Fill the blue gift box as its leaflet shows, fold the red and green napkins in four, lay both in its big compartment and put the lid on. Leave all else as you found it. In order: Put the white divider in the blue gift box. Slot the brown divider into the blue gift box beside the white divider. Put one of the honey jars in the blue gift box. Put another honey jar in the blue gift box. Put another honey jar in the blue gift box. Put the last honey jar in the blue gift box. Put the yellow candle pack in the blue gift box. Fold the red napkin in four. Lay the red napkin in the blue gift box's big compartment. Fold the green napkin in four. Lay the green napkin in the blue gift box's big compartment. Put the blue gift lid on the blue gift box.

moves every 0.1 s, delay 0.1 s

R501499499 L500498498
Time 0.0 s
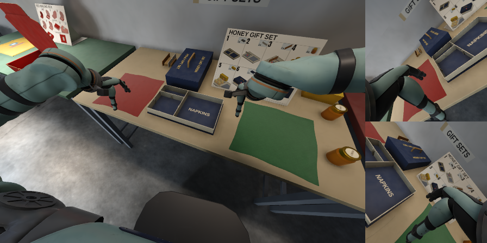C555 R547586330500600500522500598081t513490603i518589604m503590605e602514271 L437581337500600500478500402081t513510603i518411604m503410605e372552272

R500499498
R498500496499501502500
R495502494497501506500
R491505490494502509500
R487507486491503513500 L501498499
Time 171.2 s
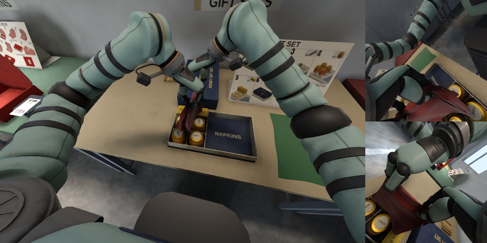C555 R508570338500600500402500521000t518531604i517543605m502539605e571561290 L504570317499600500402499521001t510471604i521460605m504455605e414557315

B501454500
B501462500
B501471500
B500480500
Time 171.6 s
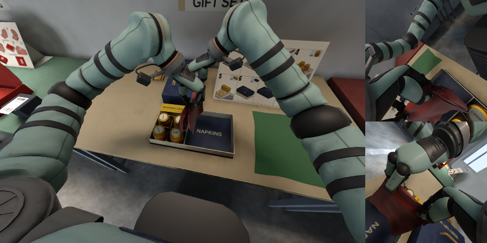C555 R508570338500600500402500521000t518531604i517543605m502539605e572561290 L503570317499600500402499521001t510471604i521460605m504455605e415557314

B500490500
hold
hold
hold
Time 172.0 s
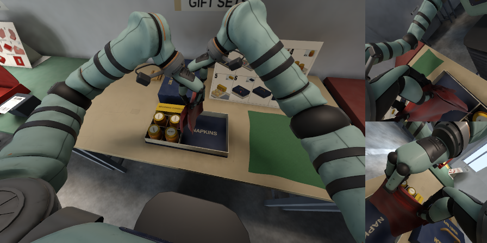C555 R508570338500600500402500521000t518531604i517543605m502539605e574561290 L504570317499600500402499521001t510471604i521460605m504455605e417557314

hold
hold
R502498498 L502498498
hold
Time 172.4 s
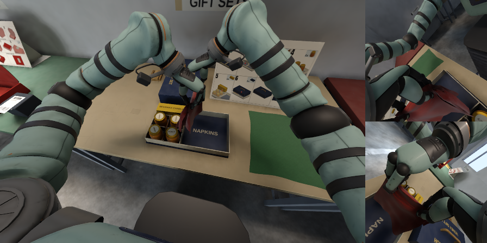C555 R508570338500600500402500521000t518531604i517543605m502539605e575561290 L504570316499600500402499521001t510471604i521460605m504455605e417557314

hold
hold
hold
hold
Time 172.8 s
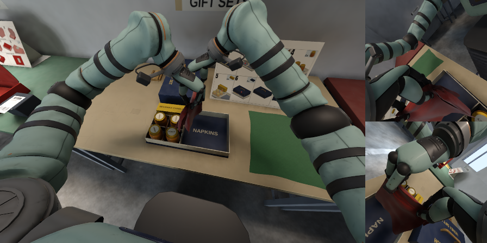C555 R508570338500600500402500521000t518531604i517543605m502539605e575561289 L504570316499600500402499521001t510471604i521460605m504455605e418557314

hold
hold
hold
hold
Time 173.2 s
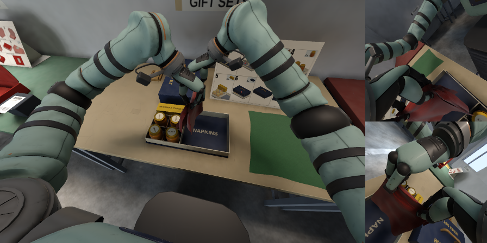C555 R508570338500600500402500521000t518531604i517543605m502539605e575561289 L504570316499600500402499521001t510471604i521460605m504455605e417557314

hold
hold
hold
hold
